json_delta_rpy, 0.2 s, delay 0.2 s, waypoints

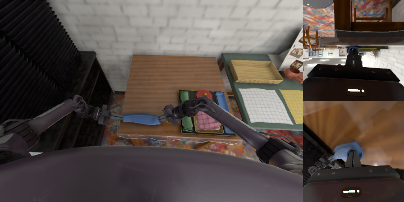R 396 -34 735, 0 68 -73, -55 -61 -57, 3. L 393 210 728, 0 -93 -37, 100 -4 8, 4. Base. Head 3 60. Camera 121 4 1432, 50 3 -87, 5 -100 0

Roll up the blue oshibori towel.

{"right": {"position": {"x": 0.4, "y": -0.8, "z": 0.1}, "rotation": {"roll": -1.5, "pitch": 10.0, "yaw": -11.1}, "grip": 0.04}, "left": {"position": {"x": 0.2, "y": 0.1, "z": 0.2}, "rotation": {"roll": 0.2, "pitch": 0.1, "yaw": 0.0}}, "base": {"forward": 0.0, "left": -0.5, "turn_left": 0.0}}
